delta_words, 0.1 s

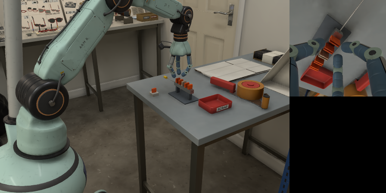R 141 421 1092, 0 100 0, 82 0 57, 26, tips 0 -32 146, 14 8 146, -13 8 147. Camera 522, -2 44 90, 100 4 0

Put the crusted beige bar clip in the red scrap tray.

R right 16 down 1 near 28 cw 5i500500500m500500500
